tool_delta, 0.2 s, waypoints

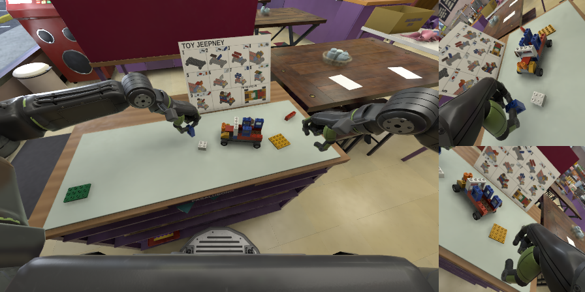R 297 365 306, 1 100 0, -26 0 96, 19, tips 17 23 106, 17 71 107, 6 44 74, -10 40 66, -21 39 60. L -110 395 388, 0 100 0, -72 0 -70, 3, tips 17 -33 106, 18 -59 108, 7 -44 68, -10 -40 60, -21 -39 55. Base. Head 0 52. Camera 478, 0 79 61, 100 0 0

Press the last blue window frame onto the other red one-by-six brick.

R500499500500500501501t500500500i500501500m500500500r500500500l500500500 L542457430500500473497t500495498i501506497m500500497r500499497l500499498 B500500500
